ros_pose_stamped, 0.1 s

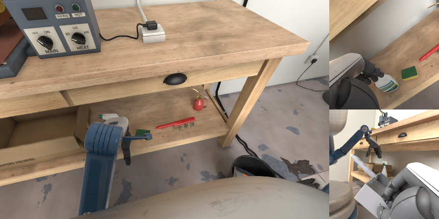R 126 -580 164, 0 74 -67, 71 47 53, 0, tips 22 63 173, 29 82 177, 6 79 175, -18 79 173, -39 83 155. L 506 55 312, 0 0 -100, -100 0 0, 136, tips 21 15 175, 30 -148 177, 6 -149 178, -18 -150 173, -40 -147 146. Head -14 48. Camera 129 -23 921, 65 -16 -75, -24 -97 0
right_pose: {position: {x: 0.1259, y: -0.5802, z: 0.1642}, orientation: {x: -0.349, y: -0.844, z: -0.376, w: 0.157}}
right_gripper: {position: 0.0000}
right_thumb: {thumb_x: 0.0224, thumb_y: 0.0628, thumb_z: 0.1725}
right_index: {index_x: 0.0291, index_y: 0.0821, index_z: 0.1773}
right_middle: {middle_x: 0.0059, middle_y: 0.0794, middle_z: 0.1752}
right_ring: {ring_x: -0.0183, ring_y: 0.0787, ring_z: 0.1728}
right_little: {little_x: -0.0386, little_y: 0.0825, little_z: 0.1545}
left_pose: {position: {x: 0.5060, y: 0.0554, z: 0.3119}, orientation: {x: 0.707, y: -0.707, z: -0.002, w: 0.000}}
left_gripper: {position: 0.1363}
left_thumb: {thumb_x: 0.0213, thumb_y: 0.0155, thumb_z: 0.1753}
left_index: {index_x: 0.0299, index_y: -0.1485, index_z: 0.1770}
left_middle: {middle_x: 0.0057, middle_y: -0.1490, middle_z: 0.1779}
left_ring: {ring_x: -0.0178, ring_y: -0.1498, ring_z: 0.1726}
left_little: {little_x: -0.0399, little_y: -0.1470, little_z: 0.1459}
head: {pan: -0.244, tilt: 0.838}

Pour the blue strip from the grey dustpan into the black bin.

right_pose: {position: {x: 0.1372, y: -0.5886, z: 0.1775}, orientation: {x: -0.359, y: -0.819, z: -0.396, w: 0.208}}
right_thumb: {thumb_x: 0.0204, thumb_y: 0.0799, thumb_z: 0.1656}
right_index: {index_x: 0.0281, index_y: 0.0598, index_z: 0.1673}
right_middle: {middle_x: 0.0060, middle_y: 0.0696, middle_z: 0.1694}
right_ring: {ring_x: -0.0171, ring_y: 0.0767, ring_z: 0.1718}
right_little: {little_x: -0.0391, little_y: 0.0834, little_z: 0.1546}
left_pose: {position: {x: 0.5059, y: 0.0553, z: 0.3120}, orientation: {x: 0.707, y: -0.707, z: -0.001, w: 0.000}}
head: {pan: -0.247, tilt: 0.839}
